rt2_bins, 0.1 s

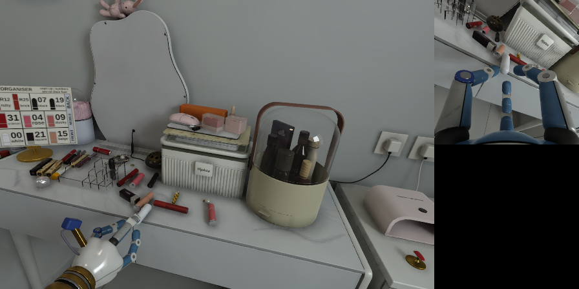R 510 -174 19, 79 60 -11, 60 -80 1, 28, tips 0 -23 146, 19 11 146, -18 11 146. Base. Camera 370 -594 419, 63 67 -39, 75 -65 9

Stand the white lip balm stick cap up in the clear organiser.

0 128 128 128 128 128 128 199 128 128 128 128 128 128 128 128 128 128 128 128
